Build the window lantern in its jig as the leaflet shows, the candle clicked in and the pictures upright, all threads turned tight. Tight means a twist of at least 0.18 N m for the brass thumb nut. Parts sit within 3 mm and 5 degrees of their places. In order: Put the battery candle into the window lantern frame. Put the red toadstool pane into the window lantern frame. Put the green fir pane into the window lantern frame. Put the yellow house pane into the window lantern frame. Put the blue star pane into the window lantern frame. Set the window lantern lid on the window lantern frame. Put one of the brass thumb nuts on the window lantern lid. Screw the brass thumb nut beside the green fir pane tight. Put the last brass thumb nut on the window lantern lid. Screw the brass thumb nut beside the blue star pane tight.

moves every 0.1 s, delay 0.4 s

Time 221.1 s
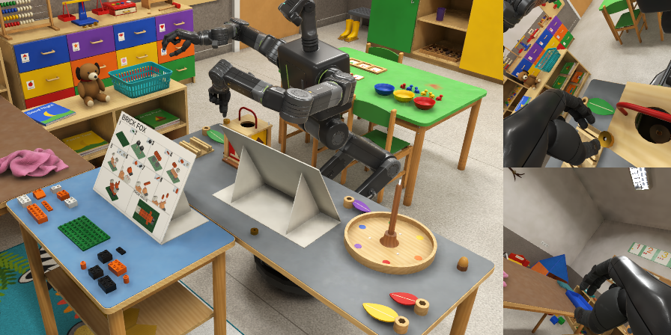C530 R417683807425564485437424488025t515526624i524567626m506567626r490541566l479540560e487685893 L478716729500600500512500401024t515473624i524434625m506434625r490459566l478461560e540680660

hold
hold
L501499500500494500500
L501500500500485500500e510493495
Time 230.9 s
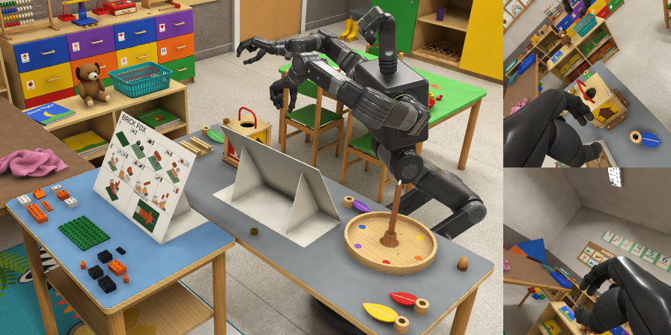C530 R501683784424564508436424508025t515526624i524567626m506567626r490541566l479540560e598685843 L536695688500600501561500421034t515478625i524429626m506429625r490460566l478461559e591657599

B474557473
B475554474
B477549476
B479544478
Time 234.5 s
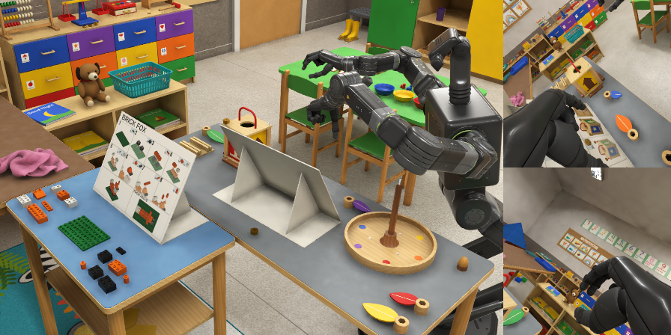C530 R557683751428564525439424522025t515526624i524567626m506567626r490541566l479540560e662685790 L556687637508599510559503419061t515505625i515402626m506456574r490460566l478461559e606660548

L464484465507484493500t500499499i500501499
L466493467508484494500t500494499i500505499
L470505470508484496500t500495500i500503500
L474520473508484496500t501483500i501516500m500500498r500499498l500499499e501513492
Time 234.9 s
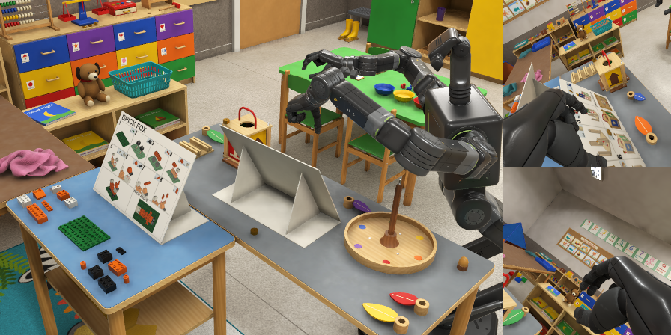C530 R558683751428564525439424522025t515526624i524567626m506567626r490541566l479540560e662685790 L539677622516596523577503436048t515496625i515410627m506456574r490460566l479461559e605660549

L477534476509484497500t500499500i500501500m500501500r500499500l500500501e504517486
L480544479509484498500t500498500i500503500m500500501l500500501
L482548480509484498500t499499500i499502500m500500501r500500501l500500501
L483549481510484498500t500497500i500504500
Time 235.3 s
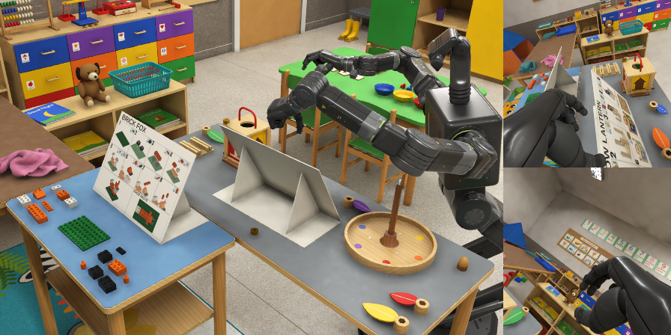C530 R557683751428564525439424522025t515526624i524567626m506567626r490541566l479540560e662685790 L525677610517591538590502455043t515493625i515413626m506456574r490460566l479461559e604663549

L483551481510484498500t500497500i500504500
L484549482509485498500t500496500i500506500e505524490
L486543485508487499500t500496500e502519494
L489534488507489499500t500496500i500505500e502515496
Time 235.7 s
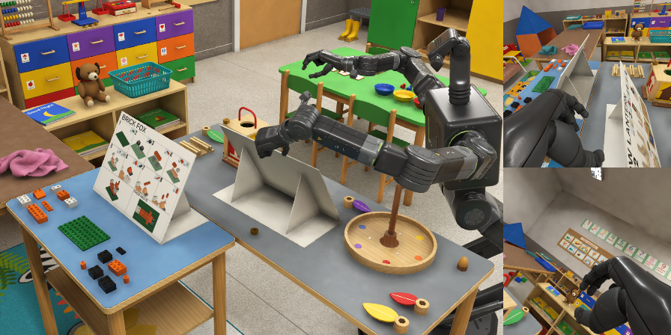C530 R558683751428564525439424522025t515526624i524567626m506567626r490541566l479540560e662685790 L515695602510584553597502478034t515487625i515420626m506456574r490459566l479461560e606674542

L493523492505492499500t500496500
L496512494502495500500t500492499i501510498m500500498r500500499l500500498
Lt500498500i500501500m499500500r500501500l501500500
Lm500500501l501500500
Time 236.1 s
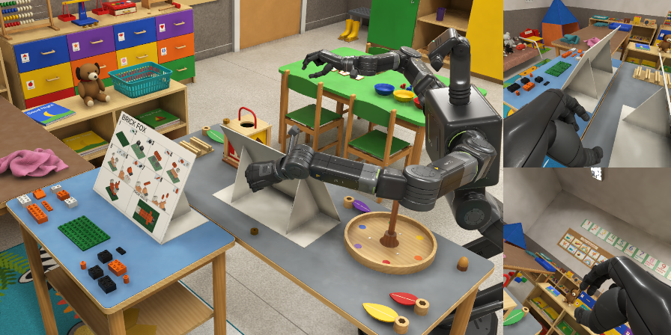C530 R558683751428564525439424522025t515526624i524567626m506567626r490541566l479540560e662685790 L508715596501576564600501498026t515483625i515426626m506457574r490459566l479461560e607683539

L501499501500500500500m500500501r500500501l500500501
L501499500i500498500
L501502500
L501506500
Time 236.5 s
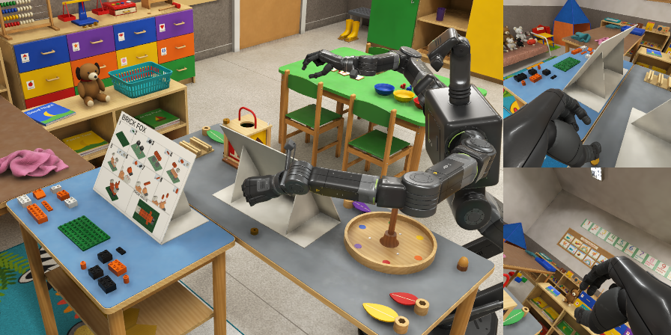C530 R558683751428564525439424522025t515526624i524567626m506567626r490541566l479540560e662685790 L506720594497574567600500504019t515477624i515431625m506457573r490460566l479461559e607684538

L501515500
L501526500
L501537500
L501542500e498519502
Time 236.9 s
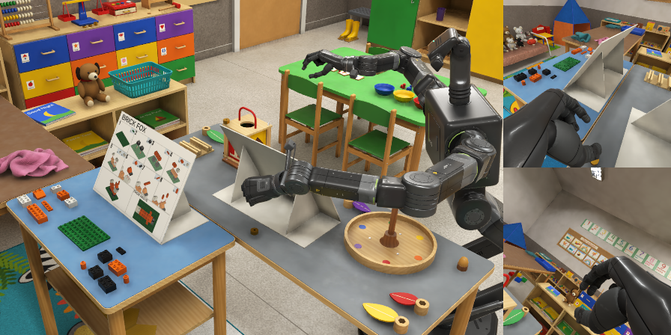C530 R558683751428564525439424522025t515526624i524567626m506567626r490541566l479540560e662685790 L506721594497574567600500504022t515479625i515428626m506457574r490460566l479461560e607685538

L501542501e496519504
L501540501e496520505
L501535501e497519505
L501524500e497514504
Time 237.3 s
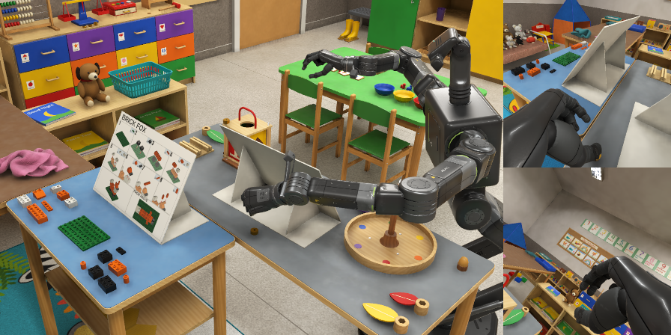C530 R558683751428564525439424522025t515526624i524567626m506567626r490541566l479540560e662685790 L506733594497574567600500504022t515479625i515428626m506457574r490460566l479461560e606692539

L501513500e498508502
Le499503501
hold
hold
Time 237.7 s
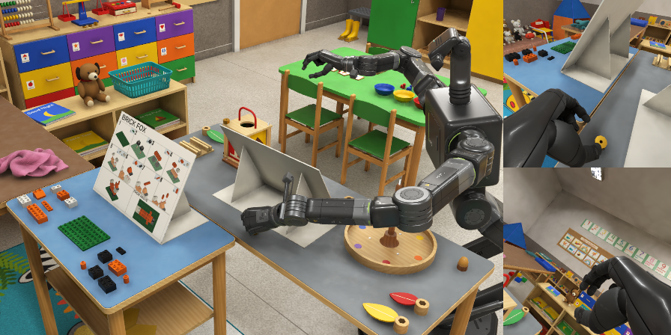C530 R557683751428564525439424522025t515526624i524567626m506567626r490541566l479540560e662685790 L506749594497574567600500504022t515479625i515428626m506457574r490460566l479461560e605699540

hold
hold
hold
hold
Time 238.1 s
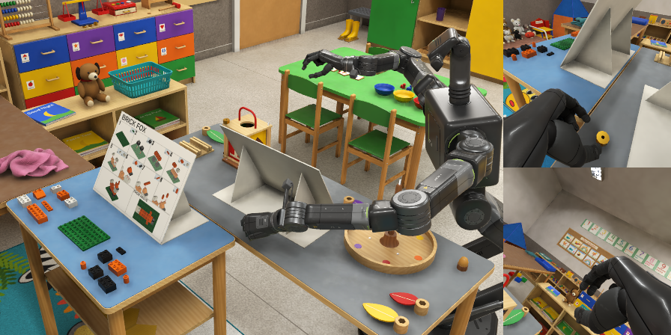C530 R558683751428564525439423522025t515526624i524567626m506567626r490541566l479540560e662685790 L506752594497574567600500504022t515479625i515428626m506457574r490460566l479461560e605699540

L501498501
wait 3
L501503502
L500507505
L500512508
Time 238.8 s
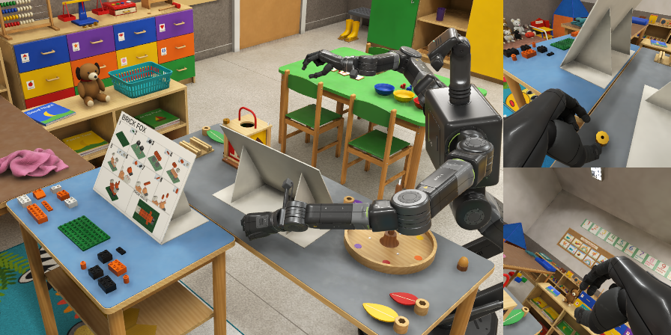C530 R558683751428564525439424522025t515526624i524567626m506567626r490541566l479540560e662685790 L506752595497574567600500504022t515479625i515428626m506457574r490460566l479461560e605699540

L500513511t500499500i500501500
L501513511
L501511509
L500508507
L500507506
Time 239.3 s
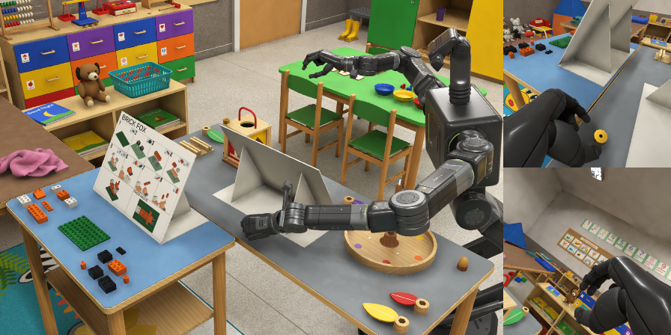C530 R558683751428564525439424522025t515526624i524567626m506567626r490541566l479540560e662685790 L506755597497574567600500504022t515479625i515428626m506457574r490460566l479461560e604702542

L501505504
L501502503
hold
hold
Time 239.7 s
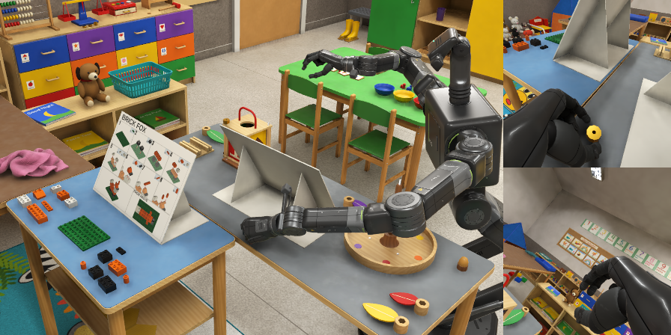C530 R558683751428564525439424522025t515526624i524567626m506567626r490541566l479540560e662685790 L506760601497574567600500504020t515478625i516428626m506457574r490460566l479461560e602704544

hold
L501500500t500493500i500506500
Lt500489500i500511500
Lt500494499i500505499r500500499l500500499
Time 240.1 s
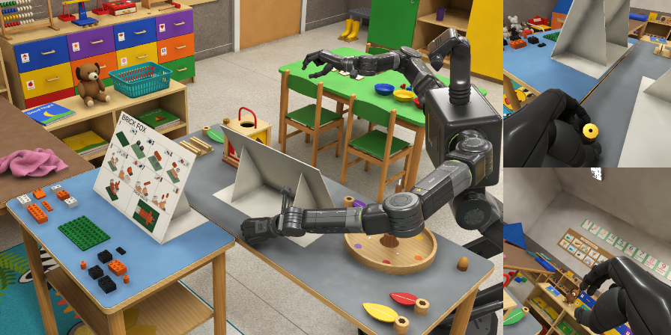C530 R558683751428564525439424522025t515526624i524567626m506567626r490541566l479540560e662685790 L506762602497574567600500504020t515478625i516428626m506457574r490460566l479461560e602704545

Li500502499l501500500
Lt500496498i500506498
Lt501490498i501512498m500500497r500500498l500500498
Lt501485496i502516496r500500497l500500497
Lt501485496m500500497r500500497
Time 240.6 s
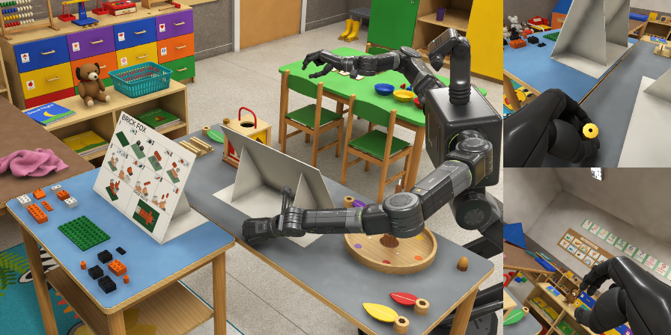C530 R557683751428564525439424522025t515526624i524567626m506567626r490541566l479540560e662685790 L506762602497574567600500504011t515471625i515435626m506457574r490460566l478461559e602705545

Lt501485496m500500497r500500497l501499497
L501498499m500500497r500500497
L501493499m500500497r500500497l501499498
L500486499m500500497r500500497l500500498
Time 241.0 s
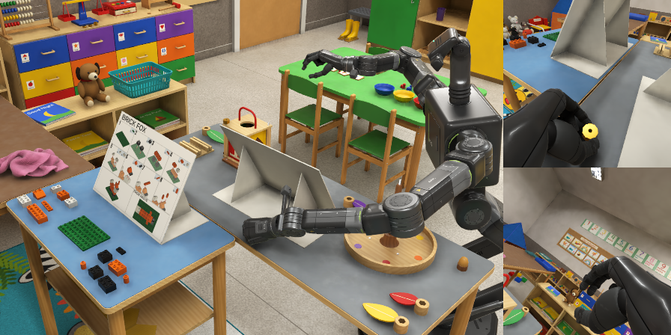C530 R558683751428564525439424522025t515526624i524567626m506567626r490541566l479540560e662685790 L506762602497574567600500504009t515471624i515437626m506457571r490460563l479461557e602705545

L501474500501499500500e500481496
L501463500500498499500m500500497r500499497l500500498
L501451499500497500500
L502445499500497500500
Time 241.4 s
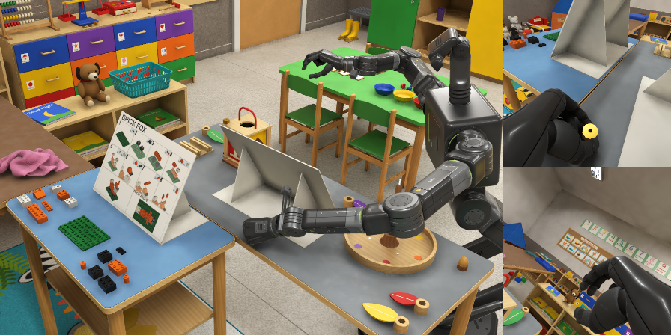C530 R557683751428564525439424522025t515526624i524567626m506567626r490541566l479540560e662685790 L506760602497574567600500504009t515470624i515437626m506456568r490460560l479460554e602703544

L502442499500496500500m500499498r499499499l500499499
L501442500500496500500e505463498
L501443500500496500500
L501442500500496500500r500498499l500499499
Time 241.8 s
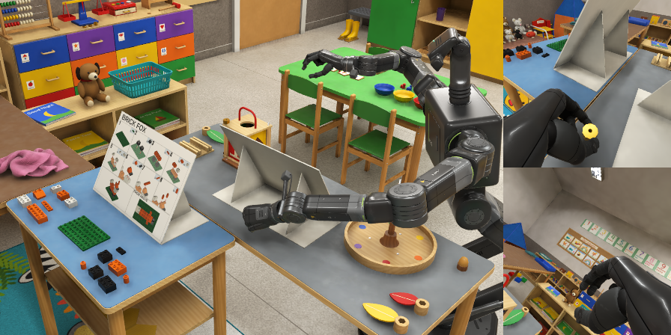C530 R558683751428564525439423522025t515526624i524567626m506567626r490541566l479540560e662685790 L506744602495574567600500508009t515470624i515437626m506456565r491459557l479460552e604690541

L503444501500496500500
L505446502500496500500
L510449507500496500500e508471503
L516456513500496500500
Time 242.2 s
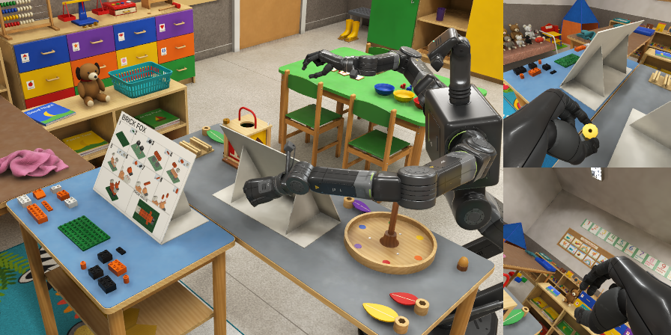C530 R557683751428564525439424522025t515526624i524567626m506567626r490541566l479540560e662685790 L506720602491574567599500514009t515470624i515437626m507455563r490458556l478459551e606676540

L524461520500496500500
L532468525500496500500
L537473529500496500500
L540476532500496500500
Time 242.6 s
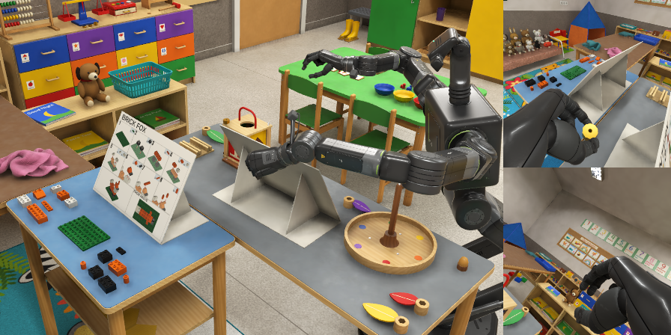C530 R557683751428564525439424522025t515526624i524567626m506567626r490541566l479540560e662685790 L508698604487574566598500520009t515470624i515437626m507455563r490457556l478458551e610665541

L541477534500496499500e514473506
L541479533500496499500e511478506
L539485532500496500500e506487505
L537495530501496500500
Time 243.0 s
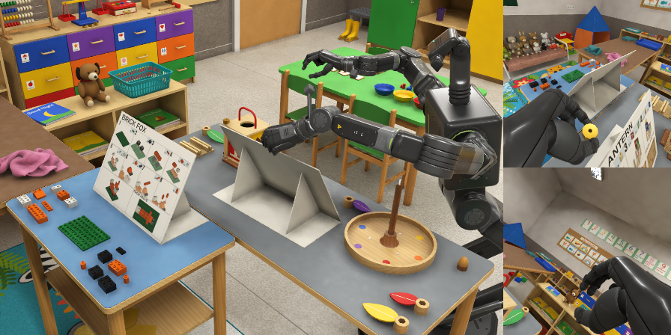C530 R558683751428564525439423522025t515526624i524567626m506567626r490541566l479540560e662685790 L522686614482574565597500526009t515470624i515437626m507455563r490457556l478458551e617654540

L533508527501496499500
L531518525500496499500
L529531523500496500500
L528539521500496500500e488496514
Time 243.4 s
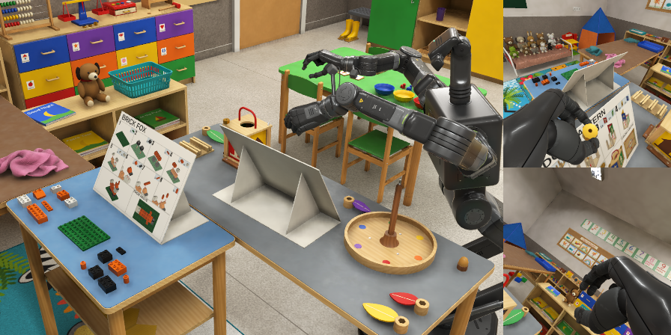C530 R558683751428564525439424522025t515526624i524567626m506567626r490541566l479540560e662685790 L538679628478574563595501532009t515470624i515437626m507455563r490457556l478458551e620647543

L524539518501496499500e485498515
L520533515501497499500e484501516
L514525510500498500500e487502513
L509514506500499500500
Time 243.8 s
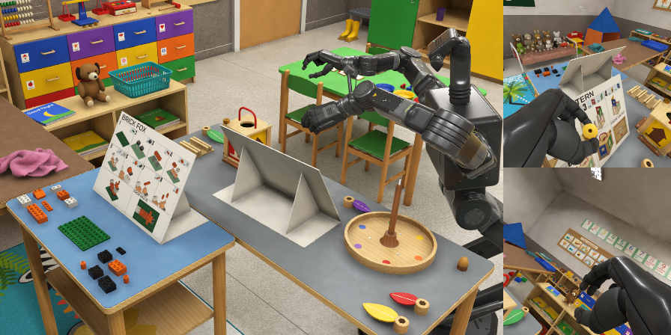C530 R558683751428564525439424522025t515526624i524567626m506567626r490541566l479540560e662685790 L551689639474574562593500538009t515470624i515437626m507455563r490457556l478458551e617644548

L505505502
hold
hold
hold
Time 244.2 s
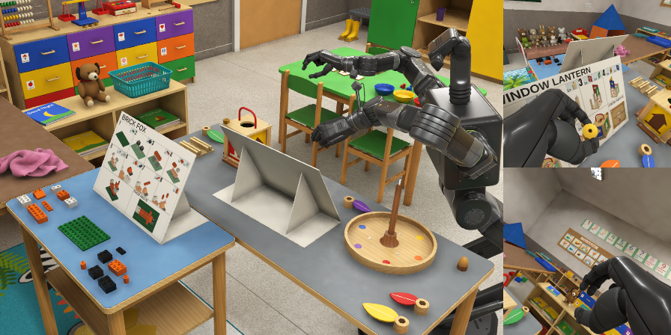C530 R557683751428564525439424522025t515526624i524567626m506567626r490541566l479540560e662685790 L558702645472574561591500542009t515470624i515437626m507455563r490457556l478458551e612645553

hold
hold
L501499498
hold
hold
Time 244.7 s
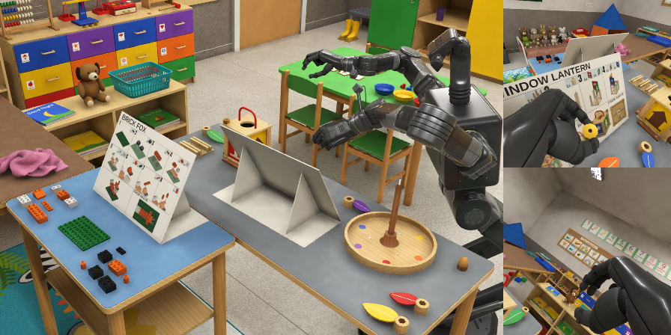C530 R557683751428564525439424522025t515526624i524567626m506567626r490541566l479540560e662685790 L559702645472574561591500542009t515470624i515437626m507455563r490457556l478458551e612645553

hold
B501498501
B502493503
B503486505
L500500501 B505479508
B508471511
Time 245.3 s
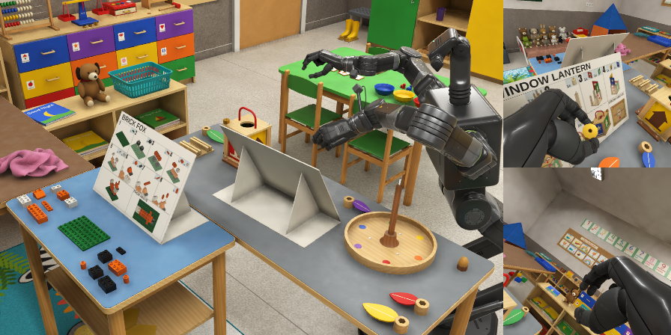C530 R557683751428564525439423522025t515526624i524567626m506567626r490541566l479540560e662685790 L559702645472574561591500542009t515470624i515437626m507455563r490457556l478458551e612645553

L500499502 B510464514
B511458516
B512453518
B514448521
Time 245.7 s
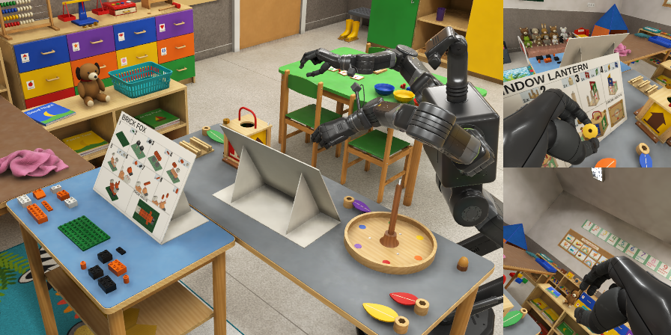C530 R554683756427564524439423520025t515526624i524567626m506567626r490541566l479540560e657685798 L557703650471574561590500544009t515470624i515437626m507455563r490457556l478458551e612645560

B516443523
B517440524
B517437524
B518435525
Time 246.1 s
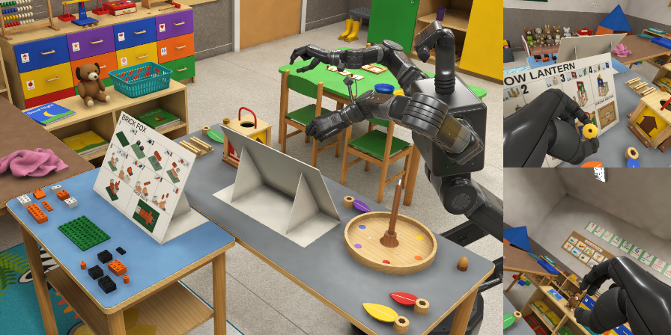C530 R544683769426564520438423517025t515526624i524567626m506567626r490541566l479540560e645685816 L553702663468574559587500548009t515470624i515437626m507455563r490457556l478458551e613645576

B519433526
B519432527
B518433526
B518434526
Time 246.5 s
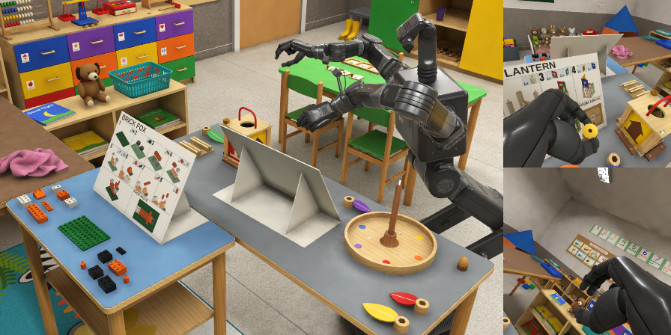C530 R529683786425564514437424513025t515526624i524567626m506567626r490541566l479540560e626685840 L546703681464574556584500555009t515470624i515437626m507455563r490457556l478458551e612645598

B517438524
B517440524
B516443522
B514449520
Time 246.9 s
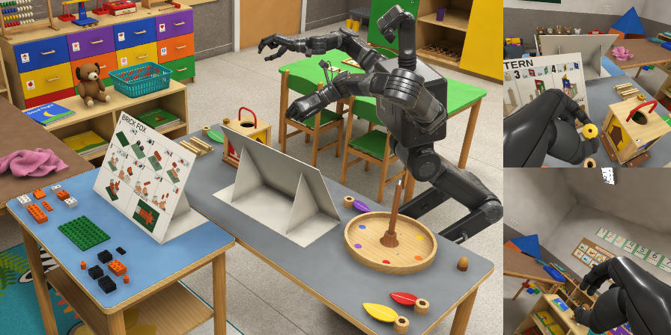C530 R512683803424565508436424508025t515526624i524567626m506567626r490541566l479540560e605685863 L537703700459574553579500561009t515470624i515437626m507455563r490457556l478458551e609645621

B513453519
B511459517
B509465514
B507472510
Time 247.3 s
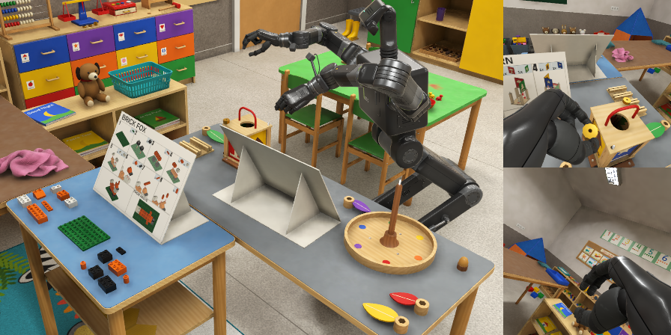C530 R496683815424565503436424504025t515526624i524567626m506567626r490541566l479540560e585685882 L528703714456574550575500566009t515470624i515437626m507455563r490457556l478458551e606645641

B506479508
B503486505
hold
hold
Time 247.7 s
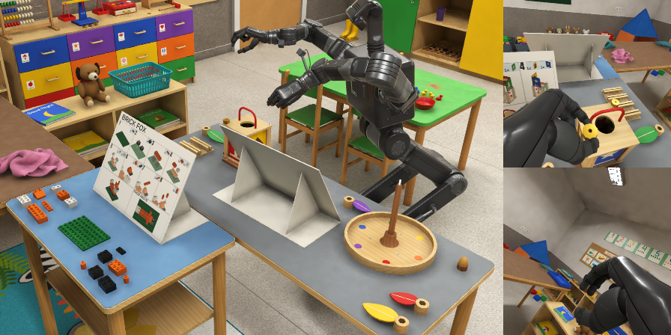C530 R486683823424564500436424501025t515526624i524567626m506567626r490541566l479540560e572685893 L522703723454574549572500569009t515470624i515437626m507455563r490457556l478458551e603645653

hold
hold
hold
hold
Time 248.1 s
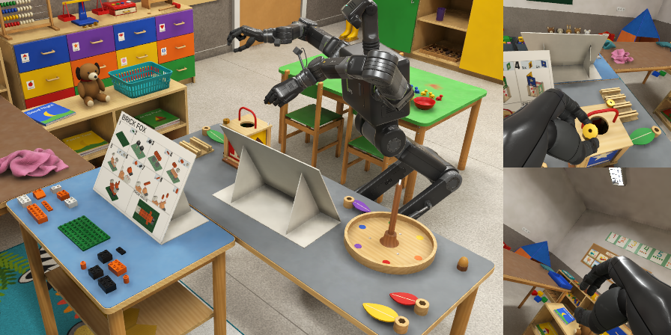C530 R484683825424564500436424500025t515526624i524567626m506567626r490541566l479540560e569685896 L521703725453574548572500570009t515470624i515437626m507455563r490457556l478458551e602645656

hold
hold
hold
L501502499
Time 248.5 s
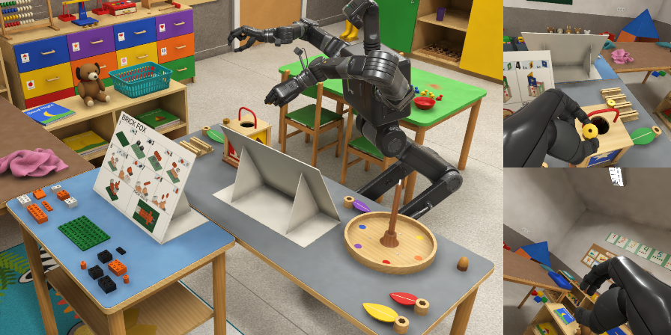C530 R484683825424564500436424500025t515526624i524567626m506567626r490541566l479540560e569685896 L520703725453574548572500570009t515470624i515437626m507455563r490457556l478458551e602645656

L501505499
L501511499499500500500
L501516499e490512497
L501522499499500499500e486520495
L500526499499500499500e485521495
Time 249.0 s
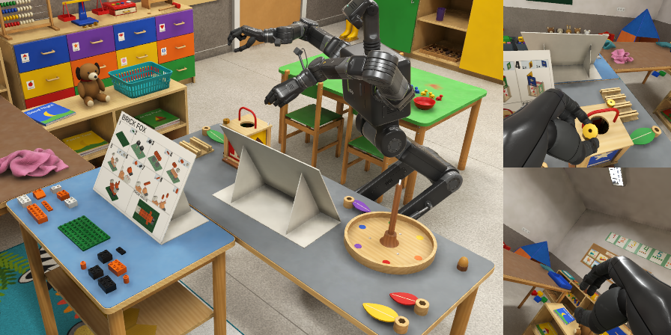C530 R484683825424564500436424500025t515526624i524567626m506567626r490541566l479540560e569685896 L520704725453574548572500570009t515470624i515437626m507455563r490457556l478458551e601646656

L500524499e486522496
L501519500499500500500e488522495
L501513499e492517496
L501507499499500500500
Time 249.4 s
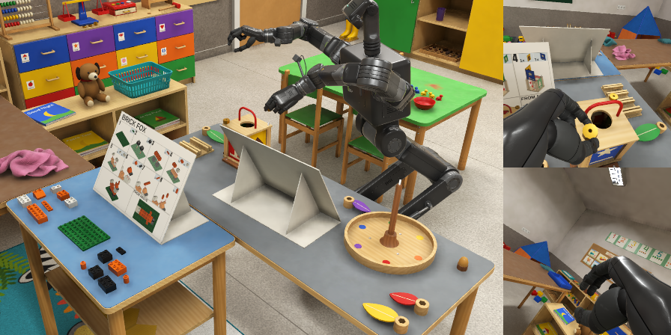C530 R484683825424564500436424500025t515526624i524567626m506567626r490541566l479540560e569685896 L520713725454576547571500570009t515470624i515437626m507455563r490457556l478458551e596652655

L501503499
hold
hold
hold
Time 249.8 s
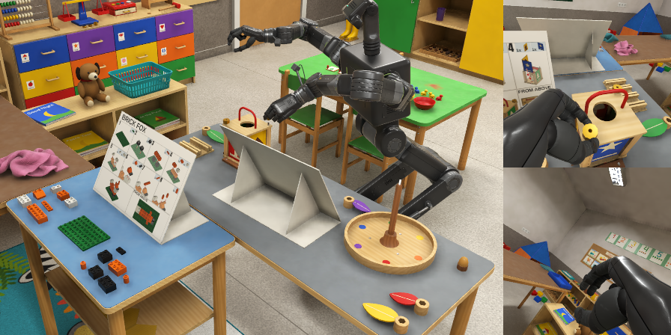C530 R484683825424564500436424500025t515526624i524567626m506567626r490541566l479540560e569685896 L520719725454576546571501570009t515470624i515437626m507455563r490457556l478458551e592659653

L502500500
L501501500
L501503500
L501504499
L502504499
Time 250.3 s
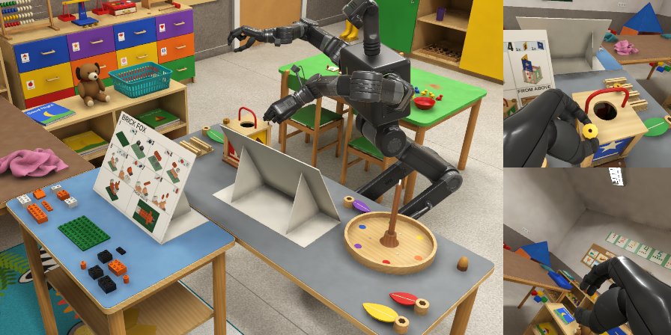C530 R484683825424564500436424500025t515526624i524567626m506567626r490541566l479540560e569685896 L520720725455577546571501570009t515470624i515437626m507455563r490457556l478458551e592659653

L501504499e498509497
L501503499e498512496
L501502499e499511495
hold
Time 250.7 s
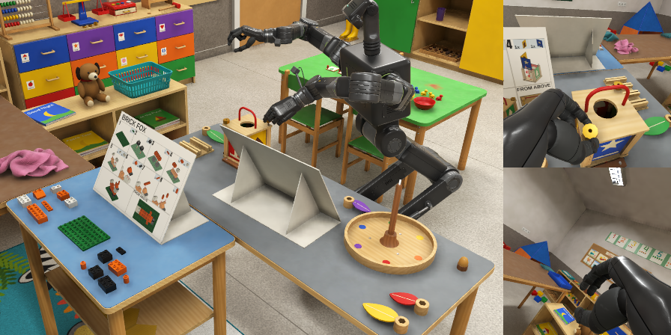C530 R484683825424564500436424500025t515526624i524567626m506567626r490541566l479540560e569685896 L520722725455577546572501570009t515470624i515437626m507455563r490457556l478458551e591661653

hold
hold
Lt500487497i502513496
Lt500495499i501505499
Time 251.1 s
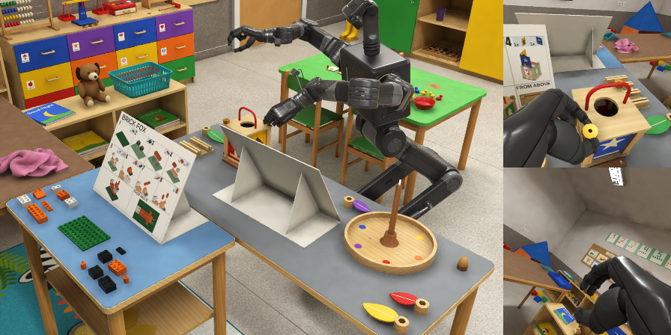C530 R484683825423564500436423500025t515526624i524567626m506567626r490541566l479540560e569685896 L520723725455577546572501570009t515471624i515437625m507455563r490457556l478458551e591665652

Lt500501500i500499500
hold
Lt501501500i500498500
Lt500502500i500498500
Lt500504500i500495500m500500501
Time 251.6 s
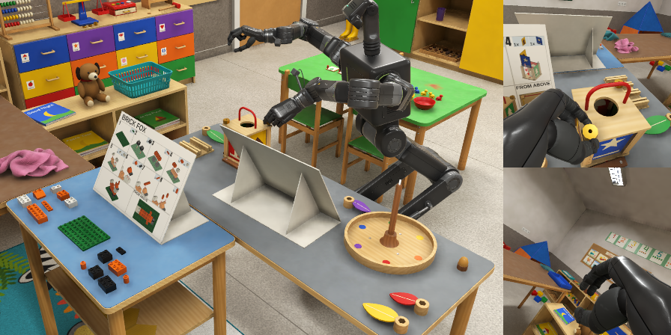C530 R484683825424564500436424500025t515526624i524567626m506567626r490541566l479540560e569685896 L520723725455577546572501570013t515473625i515435626m507455563r490457556l478458551e591665652

Lt500506500i500494500m500501505r500501502l500501501
Lt500504500m500502507r500502506l501502505
Lt500501500m500501507r500502504l500502504
Lm500500506r500503504l501502506
Lr500501505
Ll501501504
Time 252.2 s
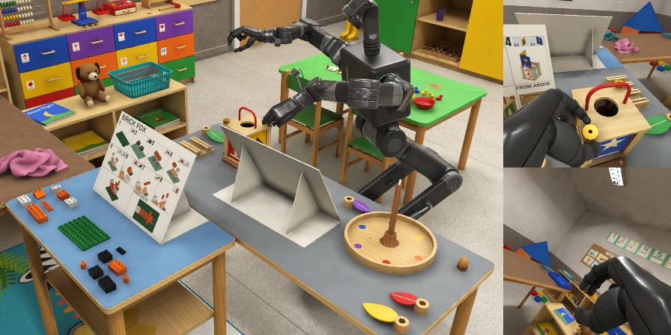C530 R484683825424564500436424500025t515526624i524567626m506567626r490541566l479540560e569685896 L520723725455576546572501570020t515478625i515429626m507457568r490458558l478459552e591665652

Lm500500501r500499503
Ll500500501
L502497499r500500501
L504493498
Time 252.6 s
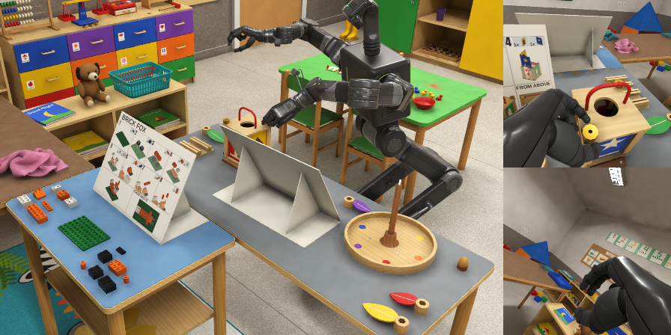C530 R484683825424564500436424500025t515526624i524567626m506567626r490541566l479540560e569685896 L520723725455577546572501570020t515478625i515428626m507457573r490460564l479461558e591665652

L506486495
L508480492
L509477491
L509477492
L507482494e514491496
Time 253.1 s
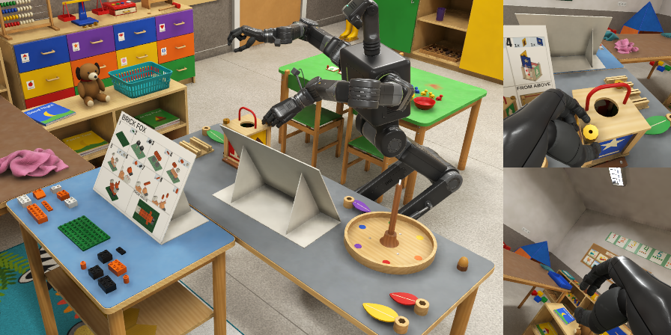C530 R484683825424564500436424500025t515526624i524567626m506567626r490541566l479540560e569685896 L521722724455577546572501570020t515478625i515428626m507457574r490460566l479461560e593663651

L505488495e510493498
hold
L502498499
hold
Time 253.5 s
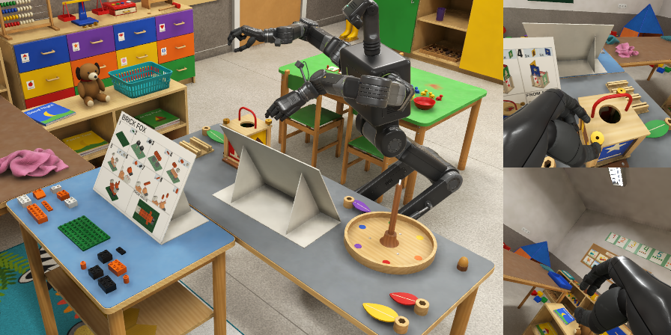C530 R484683825423564500436423500025t515526624i524567626m506567626r490541566l479540560e569685896 L524713721454576546571501570020t515478625i515428626m507457574r490460566l479461560e600660648

hold
hold
Lt500502500i500497500m499500503
L501499499t500512501i501486501m499500516
